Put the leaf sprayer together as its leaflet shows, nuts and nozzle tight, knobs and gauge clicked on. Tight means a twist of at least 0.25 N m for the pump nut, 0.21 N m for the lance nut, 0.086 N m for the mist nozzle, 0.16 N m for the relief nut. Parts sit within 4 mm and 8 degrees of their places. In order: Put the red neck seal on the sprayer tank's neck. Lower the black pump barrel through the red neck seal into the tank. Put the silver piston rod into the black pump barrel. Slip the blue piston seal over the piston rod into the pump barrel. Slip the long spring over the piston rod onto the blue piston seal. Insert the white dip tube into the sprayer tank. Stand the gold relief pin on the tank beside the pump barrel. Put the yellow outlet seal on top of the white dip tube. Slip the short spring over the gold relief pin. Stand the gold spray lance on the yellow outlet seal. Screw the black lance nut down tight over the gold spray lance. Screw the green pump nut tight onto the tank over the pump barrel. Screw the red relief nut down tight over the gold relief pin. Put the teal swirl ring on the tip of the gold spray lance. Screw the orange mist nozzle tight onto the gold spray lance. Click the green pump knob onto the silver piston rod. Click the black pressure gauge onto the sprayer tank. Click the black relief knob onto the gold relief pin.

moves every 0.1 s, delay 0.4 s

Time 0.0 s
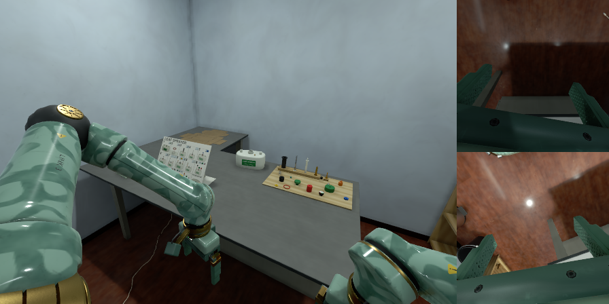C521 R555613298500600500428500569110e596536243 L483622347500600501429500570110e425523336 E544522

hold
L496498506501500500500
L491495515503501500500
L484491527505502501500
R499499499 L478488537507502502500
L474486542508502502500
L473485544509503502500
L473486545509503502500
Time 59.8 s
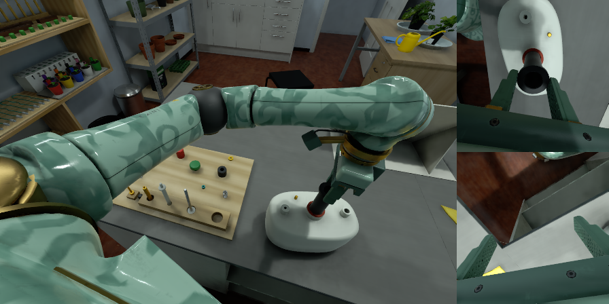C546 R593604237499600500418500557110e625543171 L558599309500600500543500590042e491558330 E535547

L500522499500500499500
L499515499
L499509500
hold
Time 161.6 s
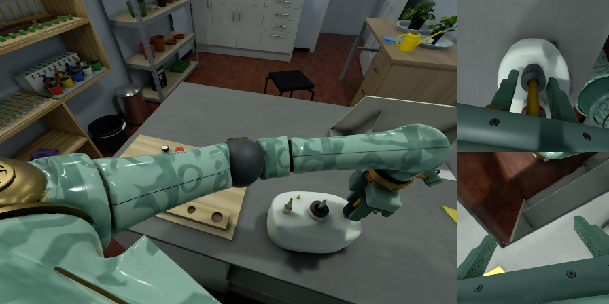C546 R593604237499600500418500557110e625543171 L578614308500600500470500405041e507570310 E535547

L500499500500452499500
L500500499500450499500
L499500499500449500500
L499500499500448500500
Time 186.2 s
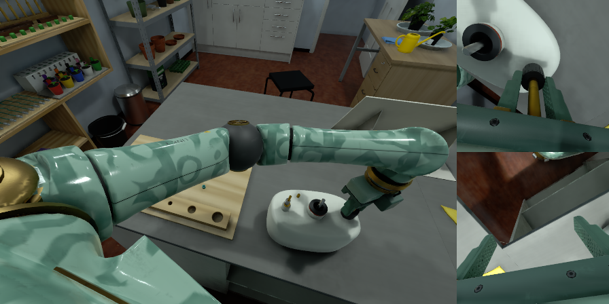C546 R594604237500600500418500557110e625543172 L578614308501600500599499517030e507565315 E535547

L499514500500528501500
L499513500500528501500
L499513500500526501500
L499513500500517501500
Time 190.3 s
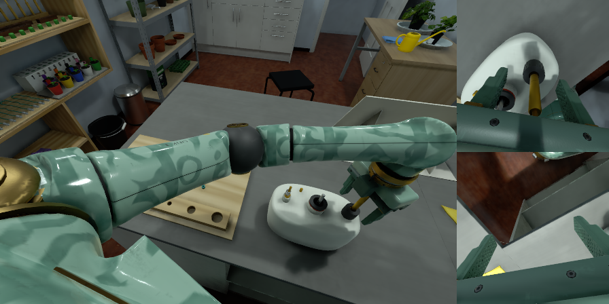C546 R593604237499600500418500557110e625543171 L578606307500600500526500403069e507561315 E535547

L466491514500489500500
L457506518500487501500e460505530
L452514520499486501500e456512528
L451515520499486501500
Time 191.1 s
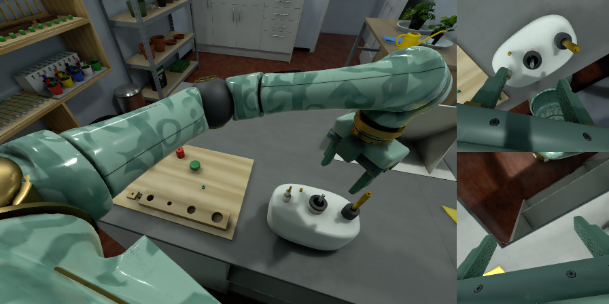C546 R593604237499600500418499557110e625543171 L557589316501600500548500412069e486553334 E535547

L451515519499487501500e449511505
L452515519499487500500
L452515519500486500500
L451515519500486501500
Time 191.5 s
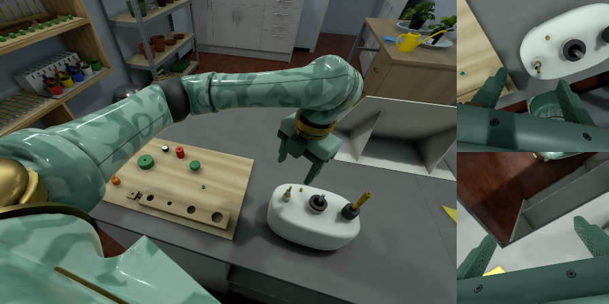C546 R593604237499600500418499557110e625543171 L533596326500600501567500426069e464556340 E535547

L452514519500487501500
L452514519500487501500
L453513519500486500500
L453513519499486500500
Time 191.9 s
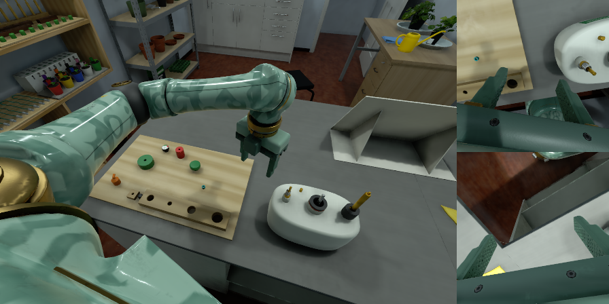C546 R593604237499600500418500557110e625543171 L515602333501600500579500439069e441559340 E535547

L452514519499486501500
L452514519500487501500
L452514519500487500500
L452514519500487500500
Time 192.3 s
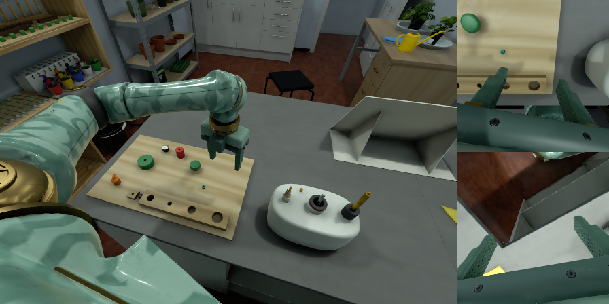C546 R593604237499600500418500557110e625543171 L494608342501600500590500456069e420559334 E535547

L452514520500486500500
L454513519500486500500
L453513519500486500500
L453513518500487500500
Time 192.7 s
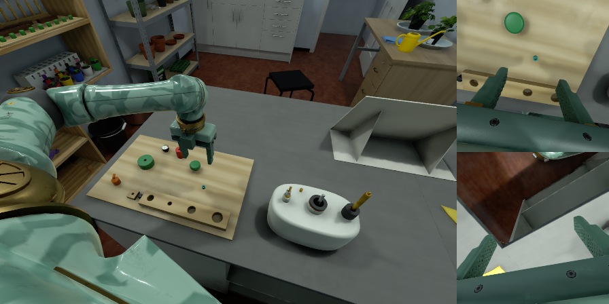C546 R593604237499600500418500557110e625543171 L473614350500600500597500475069e403553325 E535547

L452513519500487501500
L452514519500487501500
L453514519501486500500
L455514518501487500500
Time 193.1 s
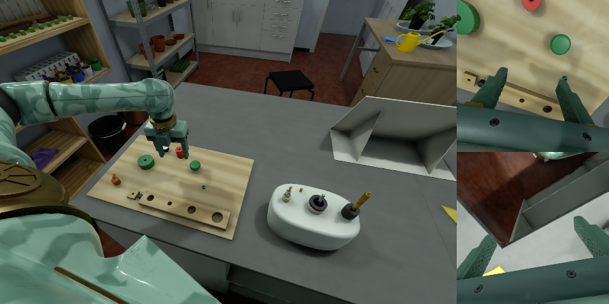C546 R593604237499600500418500557110e625543171 L452620359500600499600500496069e394545318 E535547

L464517514500489500500
L475520510500491500500
L489518505500494500500
L497512501501496501500
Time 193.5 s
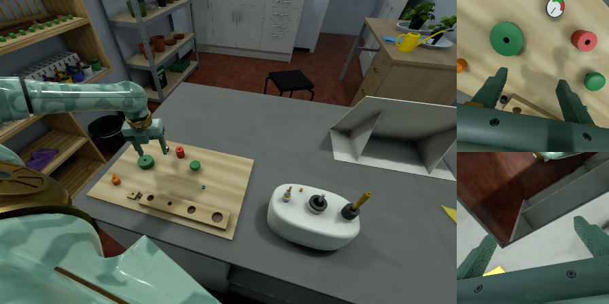C546 R593604237499600500418500557110e625543171 L429627368500600500598500518069e391542315 E535547

L500506499501498501500
hold
hold
hold
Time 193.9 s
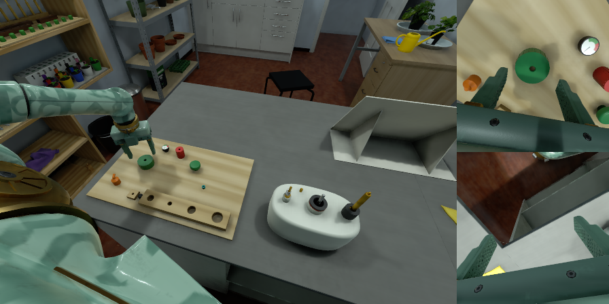C546 R593604237500600500418500557110e625543171 L422634371500600499596500528069e392544316 E535547

L500507500
L500514500
L499518500
L499518501
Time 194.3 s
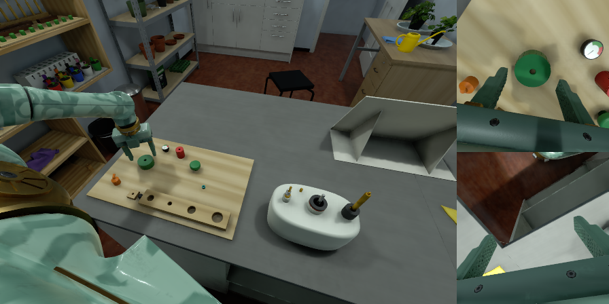C546 R593604237500600500418500557110e625543171 L422635371500600500596500529069e392544316 E535547

L499514500
L500509500
L500504500
L500501500
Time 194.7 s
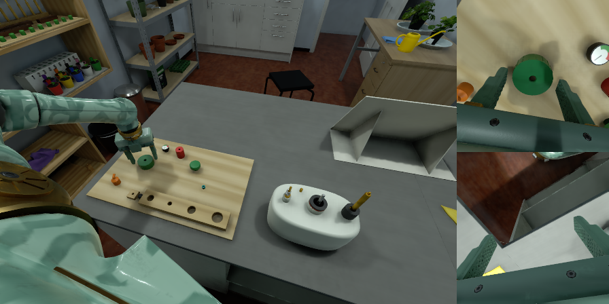C546 R593604237500600500418500557110e625543171 L422642371500600500596500529069e394549317 E535547

hold
hold
L500499500500500500460
L500499500500500500460
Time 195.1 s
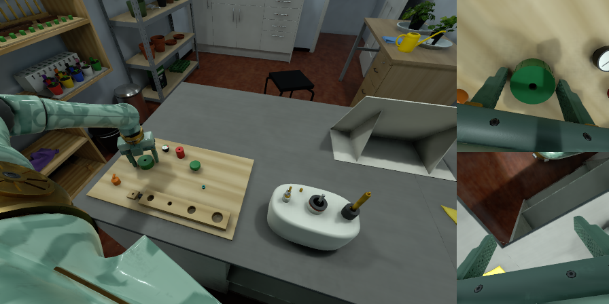C546 R593604237500600500418500557110e625543172 L422645371500600500596500529069e395550318 E535547

L500499500500500500460
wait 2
L500500500500500500490
L500500500500500500490
L500498500500500500490
L500496499
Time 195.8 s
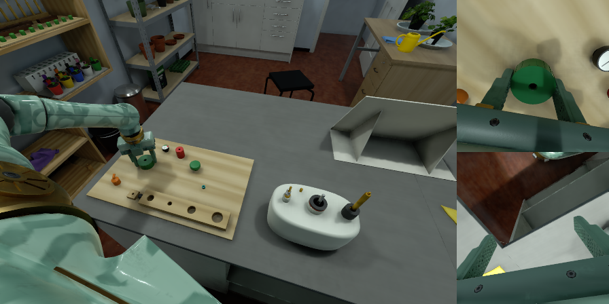C546 R593604237500600500418500557110e625543172 L422645371500600500596500529055e395550318 E535547

L499492499
L500488499500499500500
L506483498500497500500
L513479494500495500500
L526480488500492500500
L541482483500489500500
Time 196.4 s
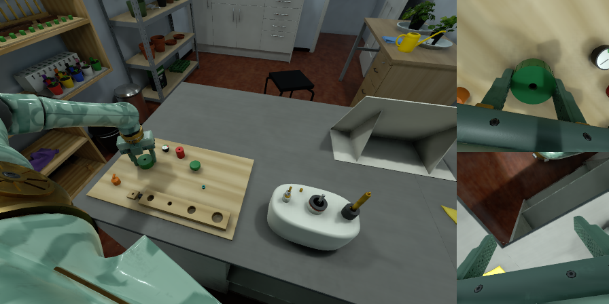C546 R593604237500600500418500557110e625543171 L422642371499600500596500529055e394548317 E535547

L547483480500488500500
L548483479499487500500
L549483479499487499500
L549482479500487500500
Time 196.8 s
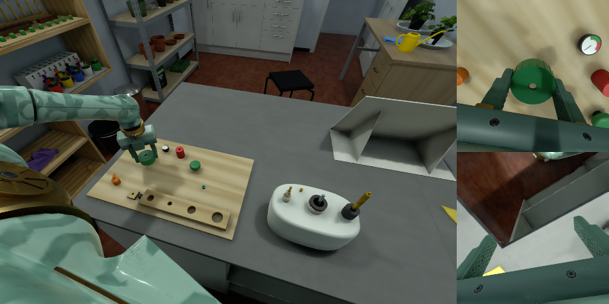C546 R593604237500600500418500557110e625543172 L431634368500600501592500538055e393545317 E535547

L549482479500488500500
L549483480500488500500
L548483480500487500500e526515518
L549483479500487500500e530513520
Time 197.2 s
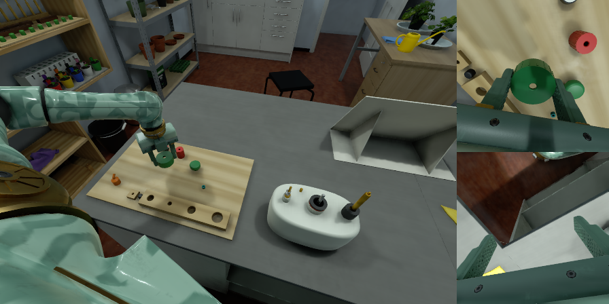C546 R593604237500600500418500557110e625543172 L452627359500600500583500555055e397550320 E535547

L549483479499487500500
L549483479499487500500
L549483479500487500500
L548483479500487499500
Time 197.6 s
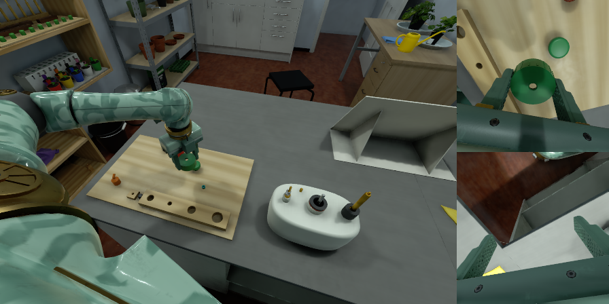C546 R593604237500600500418500557110e625543172 L473619350500600501571500570055e408556327 E535547

L548483479500487499500
L549482479500487500500
L548483480500488500500
L549483479500488500500
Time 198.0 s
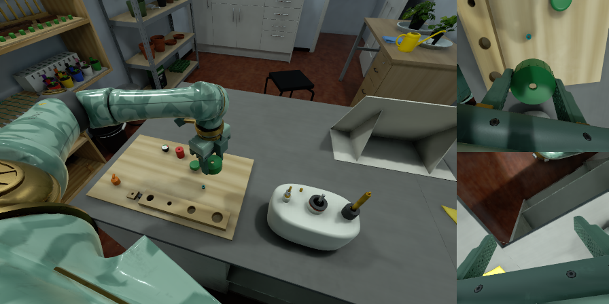C546 R593604237500600500418500557110e625543171 L498611339500600500554500584055e426560336 E535547

L548483479500487499500
L548483479500487499500
L548484478500487499500e552488495
L549485479500488499500e551489491
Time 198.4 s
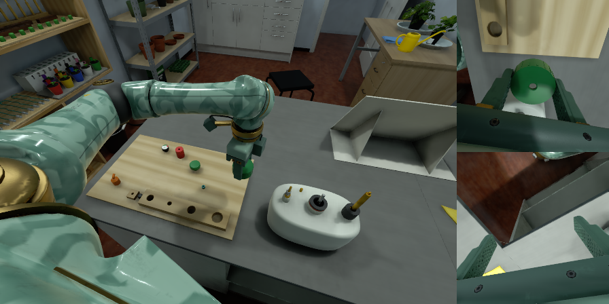C546 R593604237500600500418500557110e625543171 L519604330499600500538500593055e449556341 E535547

L550486479500488499500e552488487
L549489479501487499500
L539502483501489499500
L529514487500491499500
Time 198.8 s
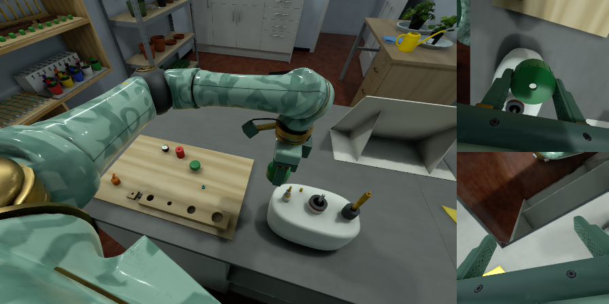C546 R593604237500600500418500557110e625543172 L538598322499600500521500598055e472550339 E535547

L515519494499493498500
L505517498500495498500
L499510500
hold
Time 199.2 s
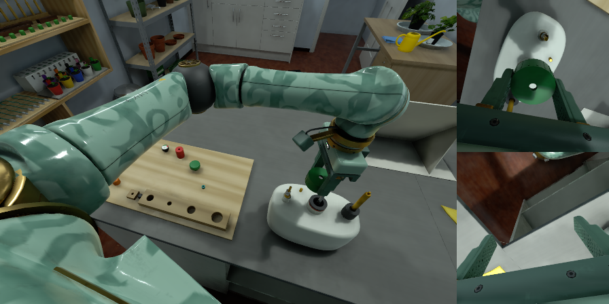C546 R593604237500600500418500557110e624543172 L557596314499600500504500600055e489548333 E535547

hold
hold
hold
L500502501
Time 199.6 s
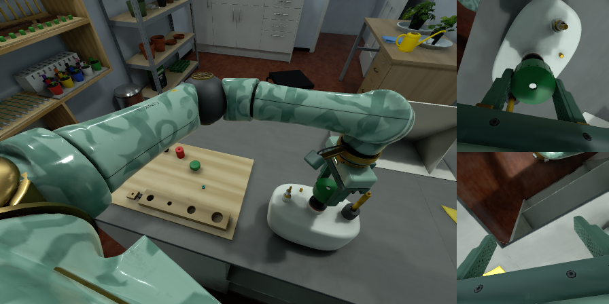C546 R593604237500600500418500557110e625543171 L560602313500600500498500600055e490551332 E535547

L500505501
L500509500
L500512499
L500512499
L500511500
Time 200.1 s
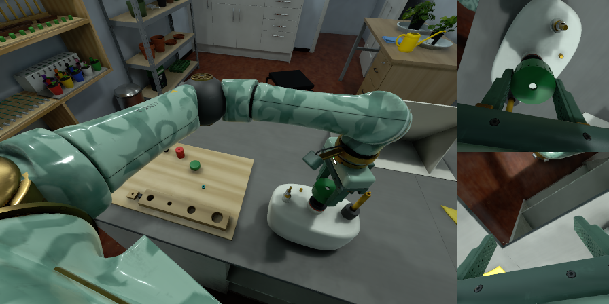C546 R593604237500600500418500557110e625543171 L560603314500600500498500600055e490552332 E535547

L501509500
L502507500
L501504500
L500501500
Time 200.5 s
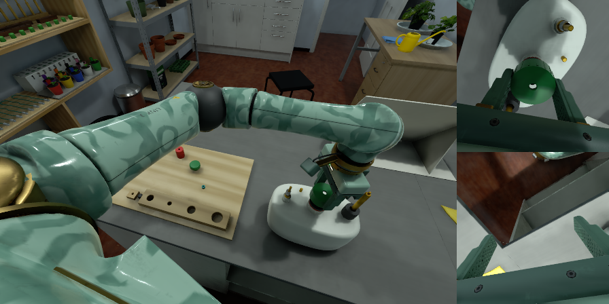C546 R593604237499600500418500557110e625543171 L560608313500600500498500600055e490555331 E535547

hold
hold
L500504500
L499508500
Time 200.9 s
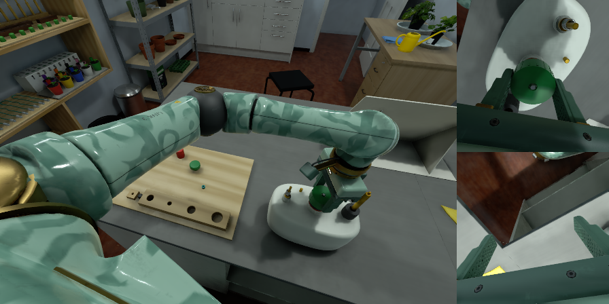C546 R593604237500600500418500557110e625543171 L560611314500600500498500600055e490557330 E535547

L499511499
L499511499
L500509499
L500505499
hold
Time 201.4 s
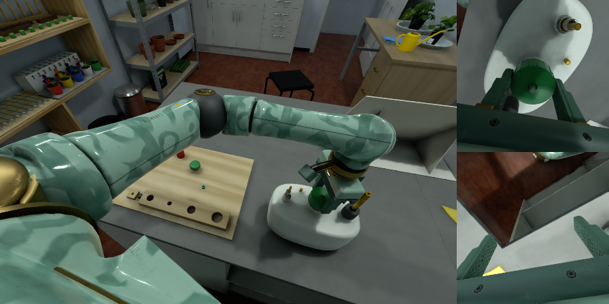C546 R593604237500600500418500557110e625543171 L560614314500600500498500600055e490558330 E535547

hold
L500503499500508500500
L500503499500519500500e499509497
L500503499500533500500
L500503499500546500500
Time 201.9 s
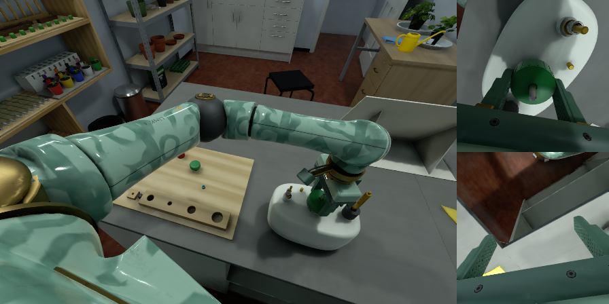C546 R593604237500600500418500557110e625543172 L560616314500600500498500600055e490560330 E535547

L500503499500551500500
L500502499500553500500
L500502499500553500500
L500502499500554500500e500513495
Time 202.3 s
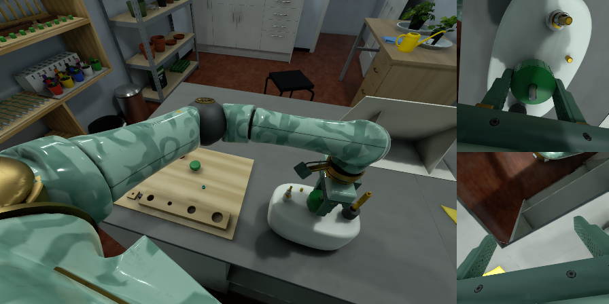C546 R593604237500600500418500557110e625543172 L560616314500600500534500594055e490563328 E535547

L500502499501553500500
L500502499501552500500
L500502499500554500500
L501501499500554501500
